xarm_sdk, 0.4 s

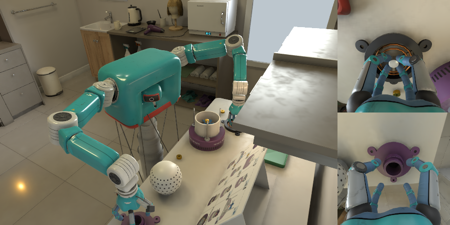R 510 -514 76, 0 0 -100, -64 -77 0, 74, tips 0 -43 123, 43 0 123, 0 44 123, -43 0 123. L 484 214 17, 1 0 -100, 77 -63 1, 19, tips 0 16 123, 16 0 123, 0 -16 124, -16 0 124. Base. Camera 945 -754 783, -59 59 -55, 74 67 -6
right.set_servo_cartesian([510.5, -514.3, 76.1, -180.0, 0.1, -39.9])
right.set_gripper_position(496)
right.move_thumb(0.0, -43.4, 123.2)
right.move_index(43.2, 0.0, 123.3)
right.move_middle(0.0, 43.6, 123.2)
right.move_ring(-43.3, 0.0, 123.3)
left.set_servo_cartesian([483.7, 214.2, 16.6, 179.4, -0.1, 50.6])
left.set_gripper_position(130)
left.move_thumb(0.0, 16.2, 123.2)
left.move_index(16.2, 0.0, 123.5)
left.move_middle(0.0, -16.4, 123.8)
left.move_ring(-16.2, 0.0, 124.2)
base.move(0.0, 0.0, 0.0)

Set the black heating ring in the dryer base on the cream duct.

right.set_servo_cartesian([510.7, -514.3, 76.0, -180.0, 0.1, -39.9])
right.set_gripper_position(500)
right.move_thumb(0.0, -43.5, 123.2)
right.move_index(43.3, 0.0, 123.2)
right.move_middle(0.0, 44.1, 123.0)
right.move_ring(-43.4, 0.0, 123.2)
left.set_servo_cartesian([483.4, 214.4, 19.5, 179.5, 0.1, 50.6])
left.set_gripper_position(10)
left.move_thumb(0.0, 2.8, 116.2)
left.move_index(-3.6, 0.0, 112.3)
left.move_middle(0.0, 4.2, 112.3)
left.move_ring(6.0, 0.0, 111.7)
